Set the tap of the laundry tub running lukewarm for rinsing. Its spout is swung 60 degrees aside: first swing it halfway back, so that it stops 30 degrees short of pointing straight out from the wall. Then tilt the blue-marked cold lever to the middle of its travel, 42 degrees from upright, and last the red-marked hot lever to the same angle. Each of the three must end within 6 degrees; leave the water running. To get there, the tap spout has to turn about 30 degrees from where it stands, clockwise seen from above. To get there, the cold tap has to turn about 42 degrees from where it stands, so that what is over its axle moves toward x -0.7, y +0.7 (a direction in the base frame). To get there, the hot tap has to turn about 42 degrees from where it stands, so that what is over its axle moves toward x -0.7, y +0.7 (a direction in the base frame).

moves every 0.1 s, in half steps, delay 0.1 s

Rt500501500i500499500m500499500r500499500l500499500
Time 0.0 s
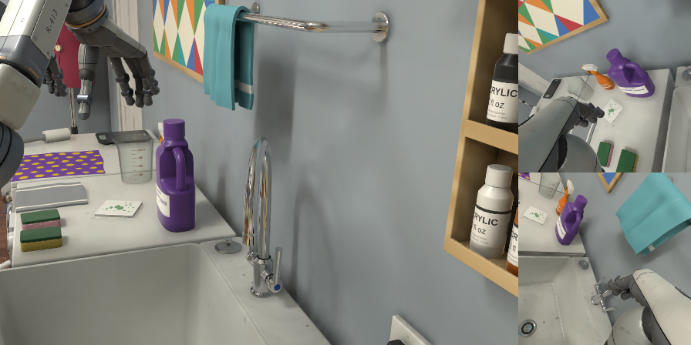C518 R445541453500600501540499592096t515488623i521606624m504606625r487607622l472604602e427540384 L391554526500600500460500408096t515512623i521394624m504394625r487393622l472396602e319533500

R503502500501502498500t500512501i500488501m500488500r500488500l500491505
R508504499501506498500t500512501i500486501l500492504
R518508500504512498500t500514501i500487500m500488500r500489500
R527512499507518495500i500499500r500494500l501492503
R535516499509524492500t500512501i500495501r500493500l500495502
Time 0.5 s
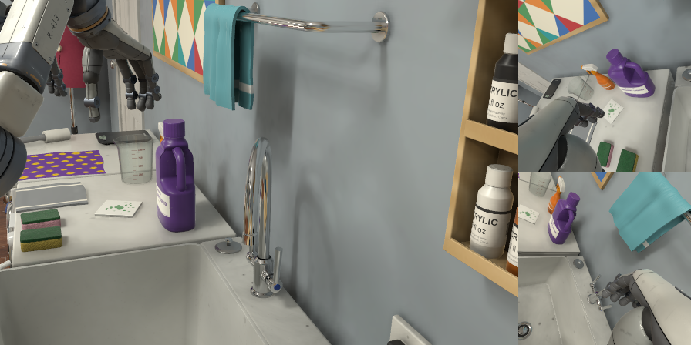C518 R447542453501600502545498589076t515501624i521591625m504594625r488594622l472594607e427542384 L391554526500600500460500408096t515512623i521394624m504394625r487393622l472396602e319533500

R543518499511530491500t500504500i500495500m500495500l500497501
R545520499511532491500i500497500m500495500r500496500
R545520499511532491500t500497500i500502500m500499500
R545520499511532491500t501513499i500494500m500497500
R545520499509532489500t500499500i500501500m500499500
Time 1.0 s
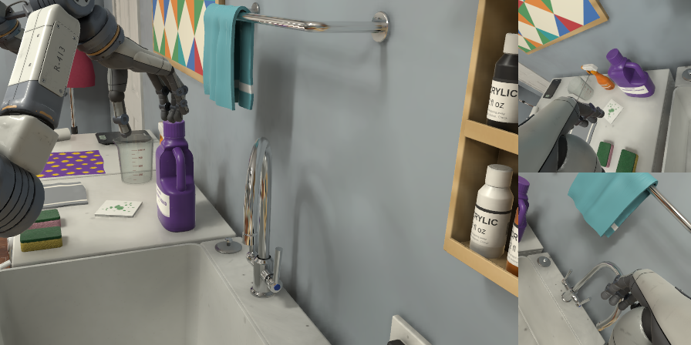C518 R460548453511599511568484572064t515508625i521588626m504587625r488586622l473588609e430554387 L391554526500600500460500408096t515512623i521394624m504394625r487393622l472396602e319533500

R545522499509532489500t500508499i500495500m500495500
R545522499512532489500t499494500i500501500m500500499
R547522501512532489500m500501500
R547522501511532491500t500494500
R547522501511530491500
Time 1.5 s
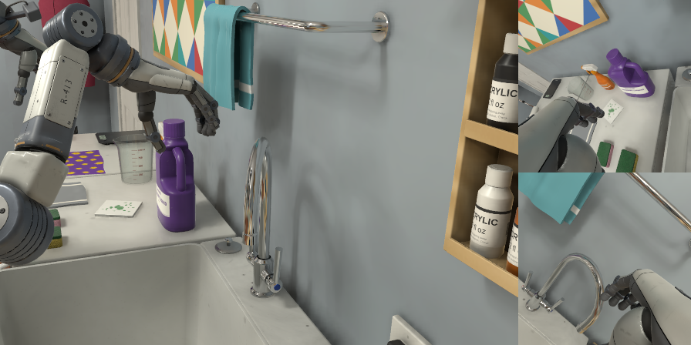C518 R473553453524596516584471546060t515510625i521585626m504585625r488586622l473589609e431565391 L391554526500600500460500408096t515512623i521394624m504394625r487393622l472396602e319533500

R547522501511530491500
R548524502511532491500
R547524503512532489500
R550526506511532491500
R552528507511530491500
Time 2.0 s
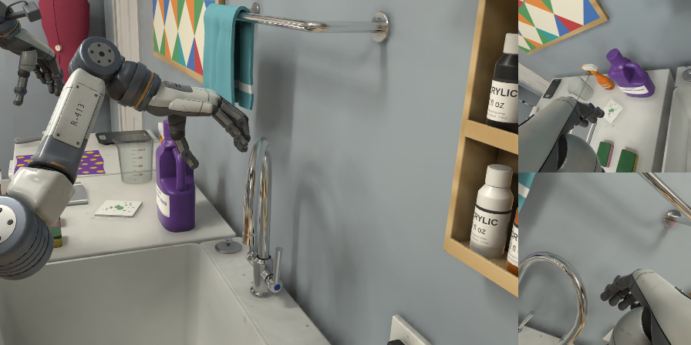C518 R485559454536592516590461520062t515508625i521585626m504586625r488586622l473589609e430569392 L391554526500600500460500408096t515512623i521394624m504394625r487393622l472396602e319533500

R551530512508524491500e504478501
R547534519505518494500
R537532521504510495500
R523530525
R510530525
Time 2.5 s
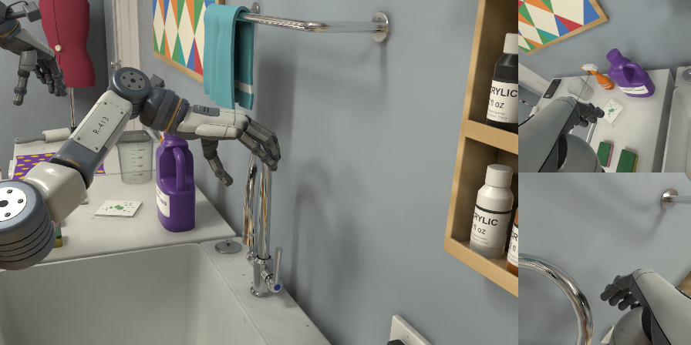C518 R499568458545588514589455499062t515508625i521585626m504586625r488586622l473589609e431566393 L391554526500600500460500408096t515512623i521394624m504394625r487393622l472396602e319533500

R500524521
R495514515
R498506506
hold
hold
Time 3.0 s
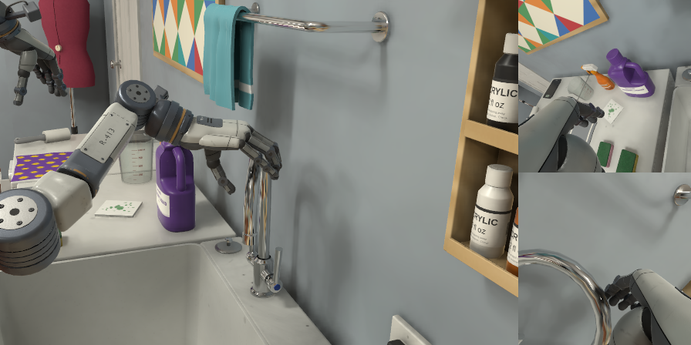C518 R499572462545588514589455499062t515508625i521585626m504586625r488586622l473589609e431570397 L391554526500600500460500408096t515512623i521394624m504394625r487393622l472396602e319533500

R499500502
R492504501
R482506500
R473506501502502501500
R467502501502504501500
R461500506500504500500
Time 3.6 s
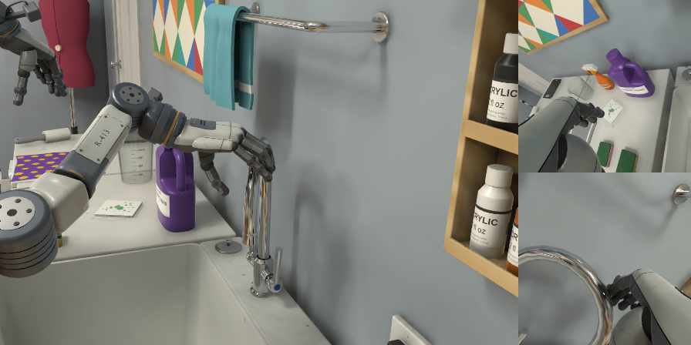C518 R497573462545588514589455499062t515508625i521585626m504586625r488586622l473589609e431570396 L391554526500600500460500408096t515512623i521394624m504394625r487393622l472396602e319533500

R455500509500504500500
R454500514499506502500i500499499
R454500516499506502500
R455500519500504500500
R456500520500504500500i500499500
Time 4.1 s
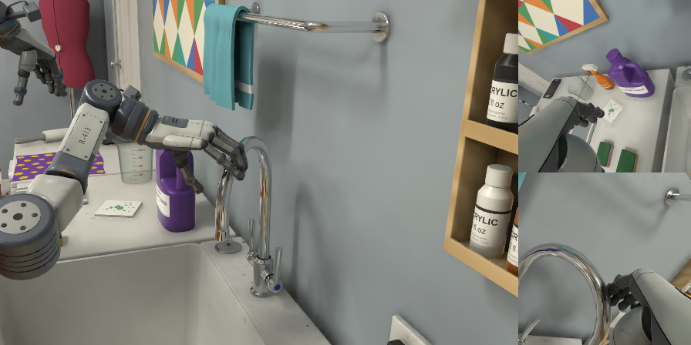C518 R486573464545589512589456494063t515508625i521586625m504586625r488586622l473589609e431572399 L391554526500600500460500408096t515512623i521394624m504394625r487393622l472396602e319533500

R465500520502504501500
R474500515
R485500508500502500500
hold
Ri500498501
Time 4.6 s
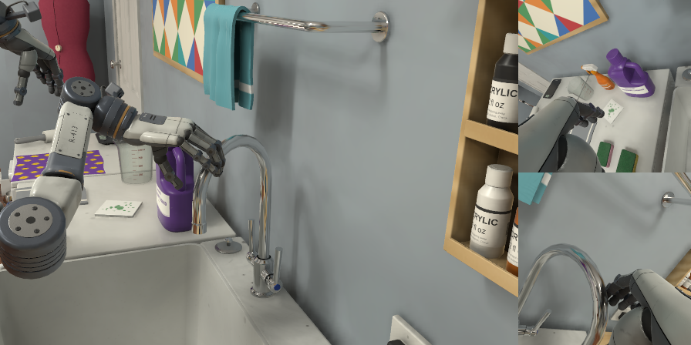C518 R476573469545588511589456491063t515508625i521586625m504586625r488586622l473589609e431576406 L391554526500600500460500408096t515512623i521394624m504394625r487393622l472396602e319533500

hold
R501498498
R503492490
R501484480e504480477
R485470477498500499500i500500499
R470464480i500501500
